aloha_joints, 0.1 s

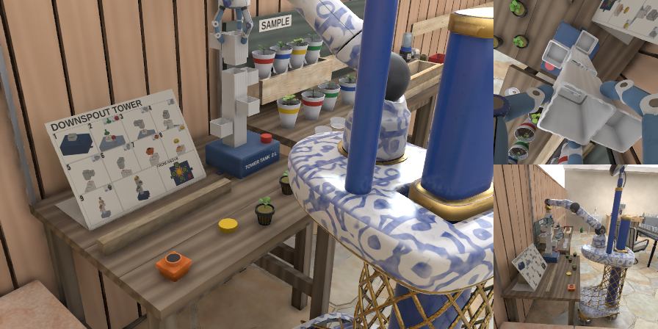R joints -29 48 -55 56 38 91 -31, 626 53 424, 0 1 -100, 95 30 0, 60, tips 0 -36 145, 35 19 146, -35 19 146. Torso joints 575. Base. Camera -640 733 710, 78 -44 -45, -49 -87 0
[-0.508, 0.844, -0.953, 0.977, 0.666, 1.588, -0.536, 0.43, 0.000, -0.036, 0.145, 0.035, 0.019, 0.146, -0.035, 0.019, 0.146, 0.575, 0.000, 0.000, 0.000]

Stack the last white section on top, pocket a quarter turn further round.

[-0.505, 0.846, -0.952, 0.980, 0.667, 1.579, -0.539, 0.32, 0.000, -0.016, 0.139, 0.003, 0.005, 0.133, -0.002, 0.006, 0.133, 0.575, 0.000, 0.000, 0.000]
